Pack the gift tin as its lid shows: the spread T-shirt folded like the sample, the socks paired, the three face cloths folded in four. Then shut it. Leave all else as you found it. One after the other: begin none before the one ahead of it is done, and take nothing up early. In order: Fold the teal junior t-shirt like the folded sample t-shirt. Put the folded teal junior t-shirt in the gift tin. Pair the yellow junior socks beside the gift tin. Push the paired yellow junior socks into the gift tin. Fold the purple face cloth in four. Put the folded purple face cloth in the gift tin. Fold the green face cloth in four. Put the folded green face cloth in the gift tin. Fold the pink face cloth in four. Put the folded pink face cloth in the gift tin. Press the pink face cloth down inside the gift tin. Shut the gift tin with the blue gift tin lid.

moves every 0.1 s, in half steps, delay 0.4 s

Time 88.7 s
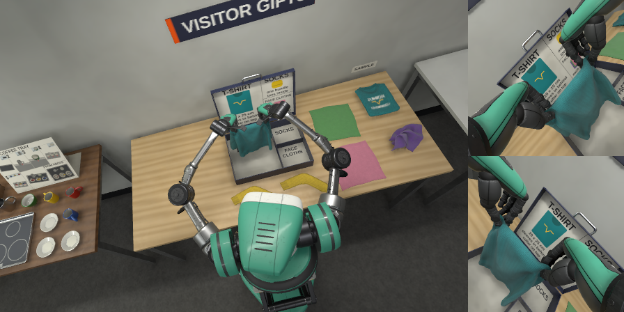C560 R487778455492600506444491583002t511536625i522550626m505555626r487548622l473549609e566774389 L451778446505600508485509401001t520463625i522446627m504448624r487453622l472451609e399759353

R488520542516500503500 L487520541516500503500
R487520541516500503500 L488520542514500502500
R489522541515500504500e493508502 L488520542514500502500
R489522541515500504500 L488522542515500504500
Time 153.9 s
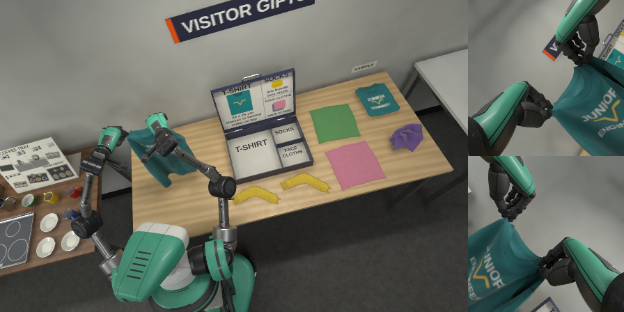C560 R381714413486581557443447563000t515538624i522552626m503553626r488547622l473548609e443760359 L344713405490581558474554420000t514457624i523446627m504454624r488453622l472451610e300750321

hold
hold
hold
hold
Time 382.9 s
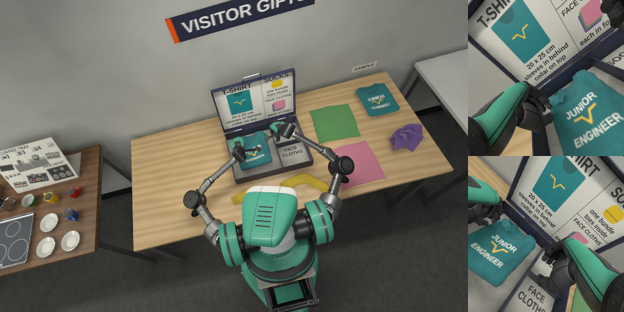C560 R504816449499600500461500592030t515524624i521569625m504569625r488570622l472572609e582811397 L454835448495598521520522404007t515463623i521442625m504440625r487438621l472436609e396817365

R537496471498502499500 L509538511510494503500
R535496474498502499500 L508534509509494502500
R529498477 L506528508509494502500
R523498482500502500500 L503520505
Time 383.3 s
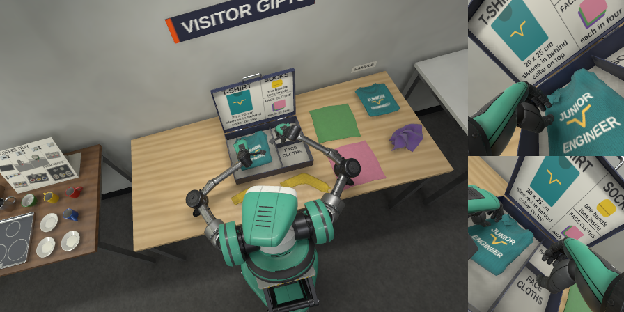C560 R511815445499600500463500593030t515524624i521569625m504569625r488570622l472572609e589810393 L457842450492595529525530408013t515467624i521439625m504439625r487438621l472436609e398821366

R516498487 L502514504504498501500
R508498494 L500508503
hold
hold
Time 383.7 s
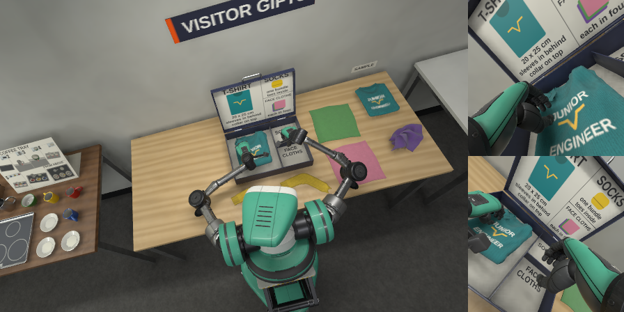C560 R518815440500600500465500594030t515524624i521569625m504569625r488570622l472572609e595810389 L458848452489593534528535411013t515467624i521439625m504439625r487438621l472436609e400824366

hold
hold
L500500500497500500500
L500500500496498499500
L500500500494498498500
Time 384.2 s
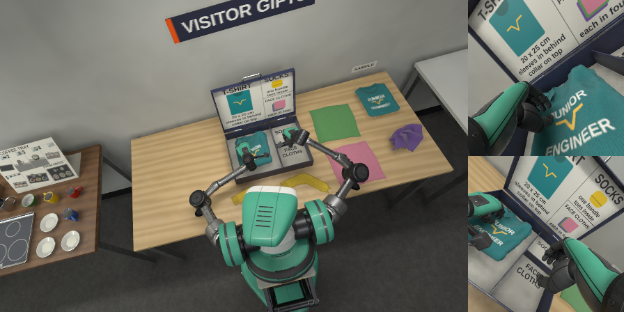C560 R519815439500600500465500594030t515524624i521569625m504569625r488570622l472572609e596810388 L458850452489593535528537411013t515467624i521439625m504439625r487438621l472436609e400825366

L499500502494500498500
L499500502494500498500
L500500500493498496500
L500500500491498498500
L499500502491500498500
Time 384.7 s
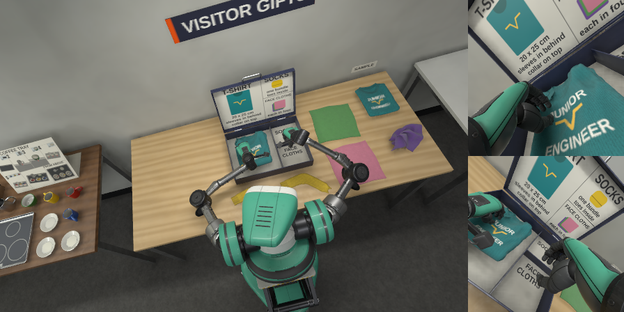C560 R519815439500600500465500594030t515524624i521569625m504569625r488570622l472572609e596810388 L459850452490594532529533410013t515467624i521439625m504439625r487438621l472436609e401825367

L499500502494500498500
L499500502494498498500
L499502502493498496500e505490504
L500502503491500498500
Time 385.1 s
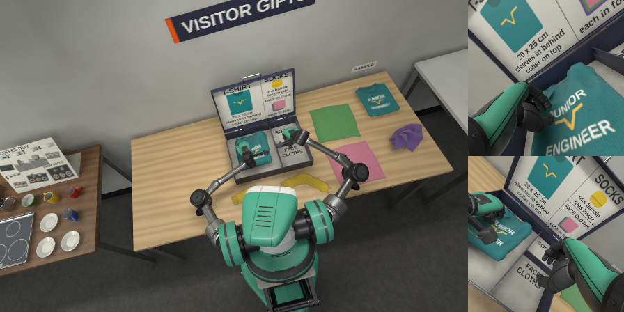C560 R519815439500600500465500594030t515524624i521569625m504569625r488570622l472572609e596810388 L458850452491596526531528409013t515467624i521439625m504439625r487438621l472436609e401824368

L499500502493500499500
L499500502493498496500
L497500503493498496500
L497500503493500496500
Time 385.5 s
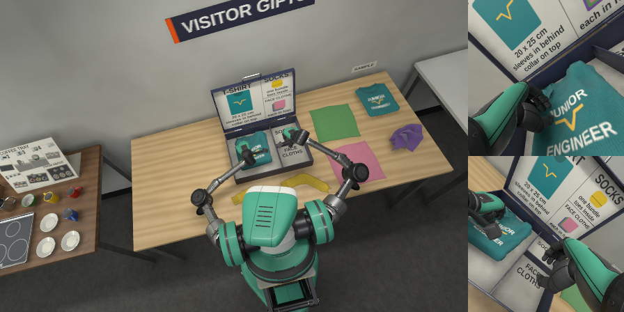C560 R519815439500600500465500594030t515524624i521569625m504569625r488570622l472572609e596810388 L458851452493598521532522408013t515467624i521439625m504439625r487438621l472436609e402823368

L499500502494500498500
L500498503493498499500
L500498503491498498500
L500500503493500496500
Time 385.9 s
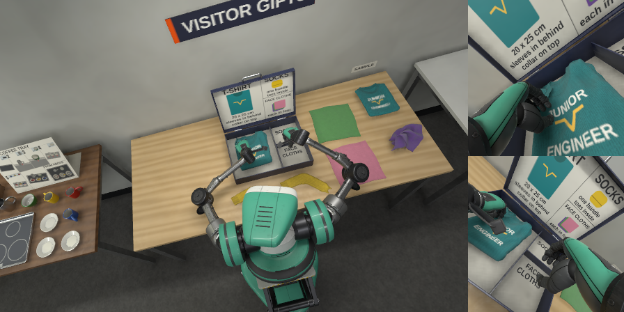C560 R519815439500600500465500594030t515524624i521569625m504569625r488570622l472572609e596810388 L458851453495599515533516407013t515467624i521439625m504439625r487438621l472436609e403823369

L497502503494500498500
L497500503494498498500
L497498503493498496500
L497500503491500498500
